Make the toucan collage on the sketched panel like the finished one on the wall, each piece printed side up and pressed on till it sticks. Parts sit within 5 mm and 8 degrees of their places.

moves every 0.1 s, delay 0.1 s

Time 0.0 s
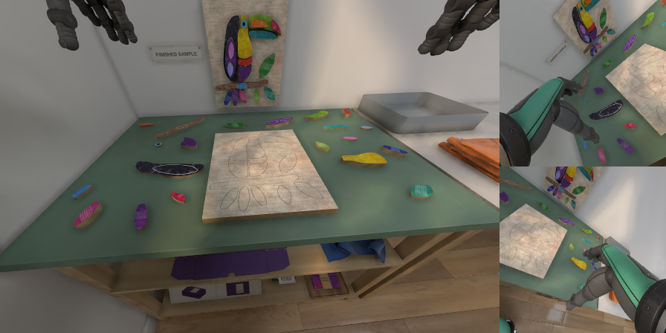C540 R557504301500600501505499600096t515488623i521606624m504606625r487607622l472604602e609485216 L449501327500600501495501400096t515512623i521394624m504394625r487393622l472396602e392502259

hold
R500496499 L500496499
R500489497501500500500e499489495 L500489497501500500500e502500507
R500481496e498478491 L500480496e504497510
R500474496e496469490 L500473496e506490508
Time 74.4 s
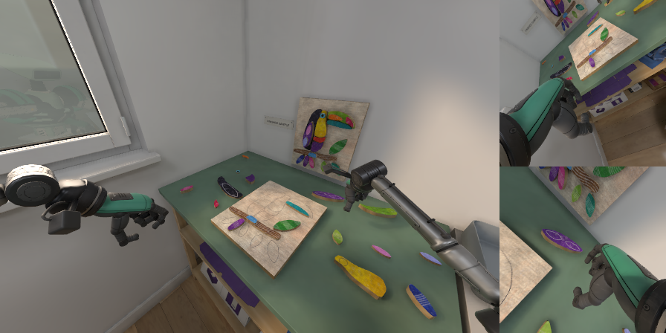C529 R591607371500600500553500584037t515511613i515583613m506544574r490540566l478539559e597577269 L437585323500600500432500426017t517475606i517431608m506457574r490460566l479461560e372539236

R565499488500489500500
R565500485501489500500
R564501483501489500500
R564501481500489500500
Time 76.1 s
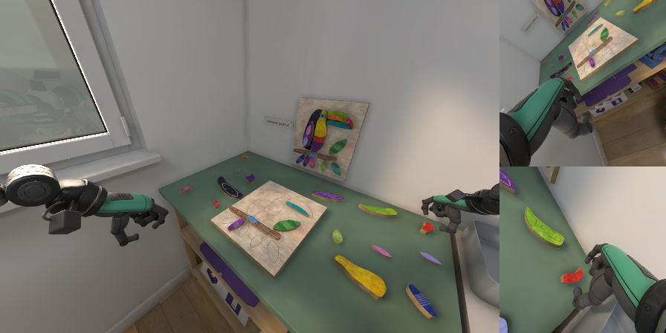C529 R658612353500600500518500598037t515511613i515583613m506544574r490540566l478539559e613566257 L437585323500600500432500426017t517475606i517431608m506457574r490460566l479461560e372539237

R499521498
R499518500
R500514500
R500509500
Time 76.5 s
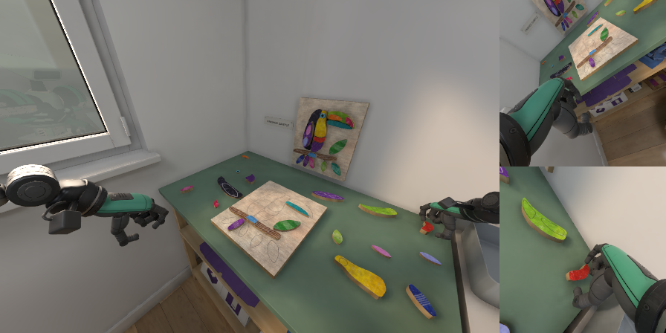C529 R658620352500600500523500597037t515511613i515583613m506544574r490540566l478539559e613569256 L437585323500600500432500426017t517475606i517431608m506457574r490460566l479461560e372539237

hold
hold
R500502500
hold
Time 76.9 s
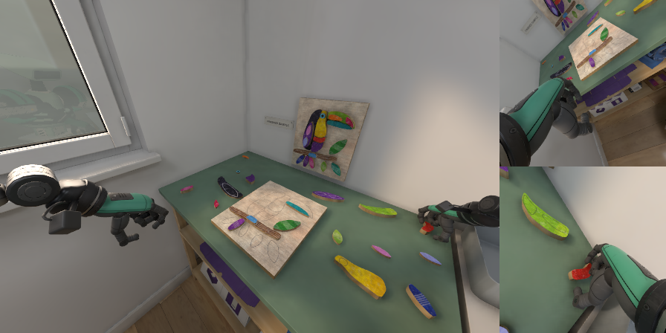C529 R658622352500600500523500597037t515511612i515582613m506544574r490540566l478539559e612570256 L437585323500600500432500426017t517475606i517431608m506457574r490460566l479461560e372539237

Rt501503496i501497496
Rt501505494i501495494
Ri501495495
Rt501504497i501496498
Rt501505499i501495500
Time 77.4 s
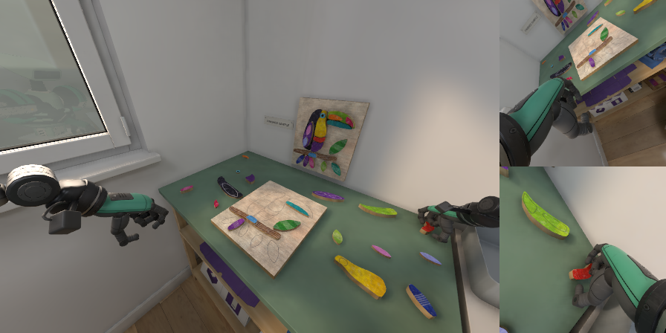C529 R657622352500600500523500597030t515516607i516578608m506544574r490540566l478539559e612570256 L437585323500600500432500426017t517475606i517431608m506457574r490460566l479461560e371539236

Rt501505500i501495500
R500499500i500495500
Rt500503500i500495500
Rt500502500i500495500
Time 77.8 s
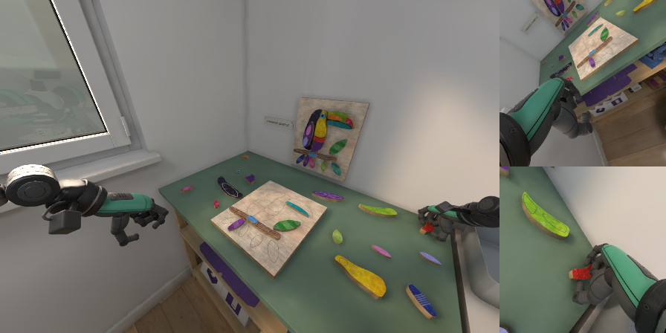C529 R657622352500600500523500597022t516521606i517572608m506544574r490540566l478539559e612570256 L437585323500600500432500426017t517475606i517431608m506457574r490460566l479461560e372539237

Ri500495500
Rt501503500i501495500
Rt501504500i501495500
Rt501504500i501495500
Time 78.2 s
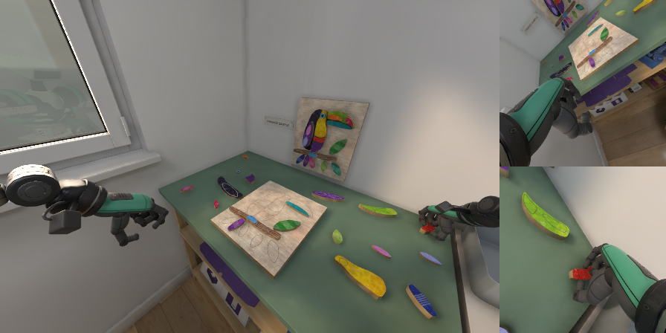C529 R657622352500600500523500597017t516523606i517566608m506544574r490540566l478539559e612570256 L437585323500600500432500426017t517475606i517431608m506457574r490460566l479461560e372539237

Rt500504500i500495500
Rt500504500i500495500
Rt500500499i500499499
Rt500502498i501497497m500500498r500501498l501500498
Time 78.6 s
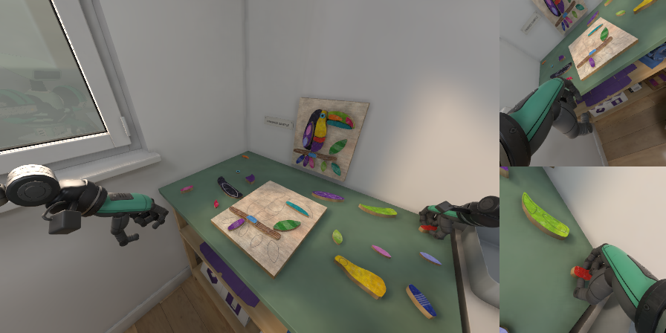C529 R657622352500600500523500597010t517528607i518561608m506544574r490540566l478539559e612570256 L437585323500600500432500426017t517475606i517431608m506457574r490460566l479461560e372539237

Rm500500497r500500497
Rt500504499i500496499m500500497l501500497
Ri500496499m500500497r500500497
Rt500502499m500500497r500500497l500500498
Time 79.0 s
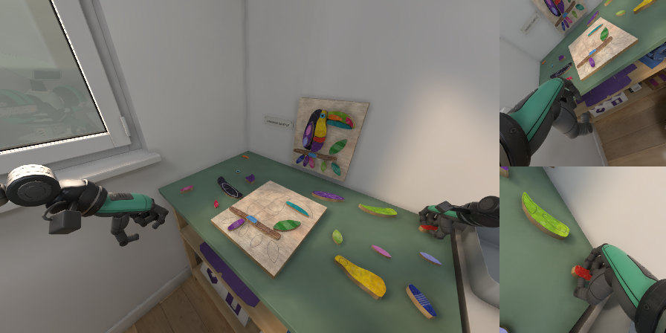C529 R657622352500600500523500597009t517529606i518561607m506544571r490540563l479539557e612570256 L437585323500600500432500426017t517475606i517431608m506457574r490460566l479461560e372539237

Ri501495498m500500497r500500497l500500498
Rm500500497r500500497l500501498
hold
Rm500500497r500501498l500501498
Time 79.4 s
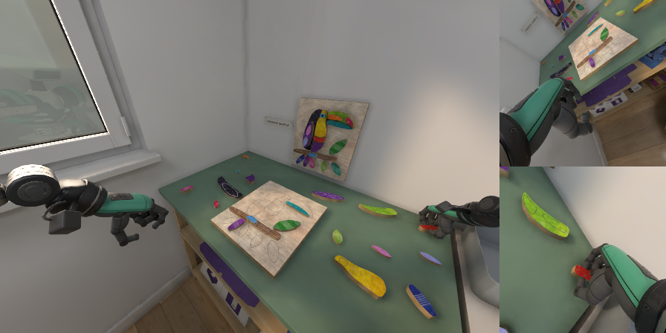C529 R657622352500600500523500597009t518529606i518561608m506544567r490540559l479540554e612570256 L437585323500600500432500426017t517475606i517431608m506457574r490460566l479461560e372539237

hold
hold
R500500500500505500500r500501499
R500500500500509500500
R500500499500511500500
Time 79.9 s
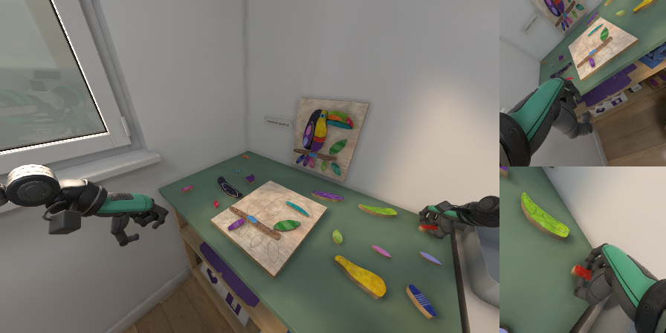C529 R657622352500600500525500597008t518529606i518561608m506544565r490541558l478541553e612570256 L437585323500600500432500426017t517475606i517431608m506457574r490460566l479461560e372539237

R500500499500511500500e504499495
hold
hold
hold
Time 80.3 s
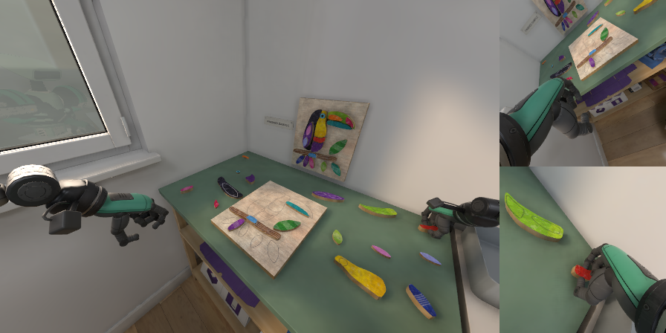C529 R658622352500600500538500592008t518529606i518561608m506544565r490541558l478541552e613570253 L437585323500600500432500426017t517475606i517431608m506457574r490460566l479461560e372539237

Rt500501499i501497499
Rt500501500i500500501
Rt500499500i500501500
Rt500498500i500502500
Rt500496501i500502499
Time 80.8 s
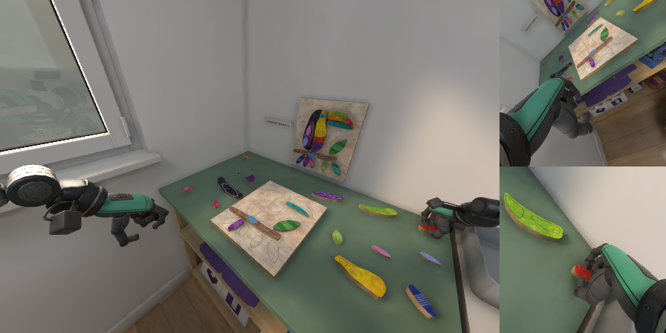C529 R658622352500600500538500592010t518529606i518562608m506544565r490541558l478541552e613570253 L437585323500600500432500426017t517475606i517431608m506457574r490460566l479461560e372539237

R500500500t499497500i499502500
Rt499499500i499503500m500500502r500500502l500500502
Rt500501500m500499506r500498503l500500503
Rm500499507r500499506l500499503
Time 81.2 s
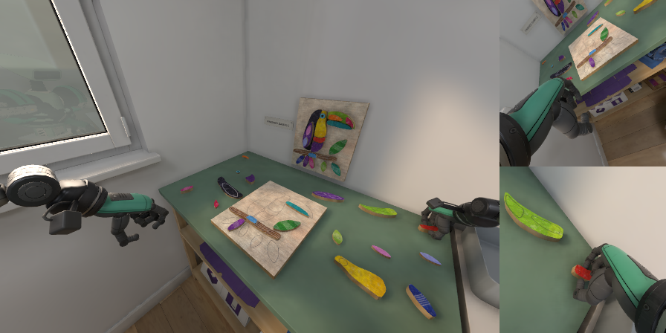C529 R658622352500600500538500592014t517526607i517565608m506544566r490541559l478541553e613570253 L437585323500600500432500426017t517475606i517431608m506457574r490460566l479461560e372539237

Rt500501500m500500506l500500503
R501500500500498500500m500501504l500500502
R501500500500494500500r500500502
R502499500500490500500r500500502l500500501
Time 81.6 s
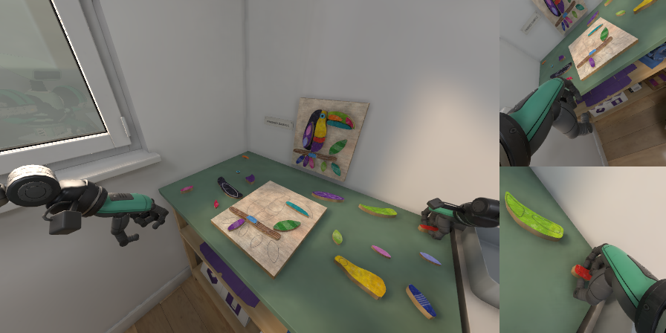C529 R658622352500600500536500593013t517527607i517566608m506544573r490540564l478540557e613570254 L437585323500600500432500426017t517475606i517431608m506457574r490460566l479461560e372539237

R503499499500489500500
R502499499500491500500r500500501l501499502
hold
hold
